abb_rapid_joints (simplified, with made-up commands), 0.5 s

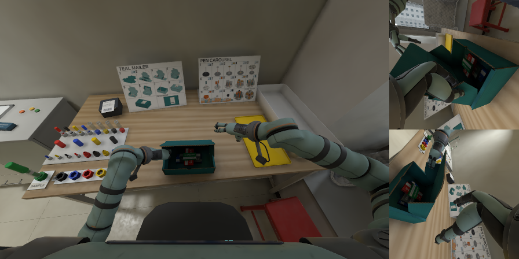R joints 30 61 -36 137 62 -62 19, 394 -130 246, 42 6 -91, 39 89 23, 81, tips 13 -9 103, 18 86 105, 4 88 105. L joints -3 15 -12 129 63 -87 -51, 373 130 138, 61 2 -79, -5 100 -1, 0, tips 13 -23 104, 17 -32 101, 4 -33 102. Torso joints 340. Base. Head 0 49. Camera 89 -1 664, 62 0 -78, 0 -100 0
T_ROB_R: MoveAbsJ [30.2,60.8,-36.0,136.6,62.4,-62.1,18.9], v10, fine, tool0;
T_ROB_R: g_MoveTo 80.6;
T_ROB_R: Set_thumb [12.8,-9.3,103.4];
T_ROB_R: Set_index [17.8,85.8,105.4];
T_ROB_R: Set_middle [3.5,87.7,105.1];
T_ROB_L: MoveAbsJ [-3.0,14.5,-12.4,129.3,62.5,-86.8,-50.7], v10, fine, tool0;
T_ROB_L: g_MoveTo 0.0;
T_ROB_L: Set_thumb [13.2,-22.6,103.9];
T_ROB_L: Set_index [16.8,-31.9,101.2];
T_ROB_L: Set_middle [4.0,-33.3,102.0];
Set_torso [340.1];
Set_base [0.0,0.0,0.0];
Set_head [0.1,49.3];

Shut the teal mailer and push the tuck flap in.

T_ROB_R: MoveAbsJ [38.1,41.4,-41.8,134.9,53.7,-83.0,48.7], v200, fine, tool0;
T_ROB_R: Set_thumb [12.7,-9.3,103.3];
T_ROB_R: Set_index [17.8,87.7,105.4];
T_ROB_R: Set_middle [3.5,87.9,105.1];
T_ROB_L: MoveAbsJ [-3.0,14.5,-12.3,129.1,62.6,-86.6,-50.9], v10, fine, tool0;
T_ROB_L: Set_thumb [16.3,-49.2,93.7];
T_ROB_L: Set_index [13.8,-18.5,91.7];
T_ROB_L: Set_middle [4.9,-25.9,96.7];
Set_base [0.1,0.0,0.0];
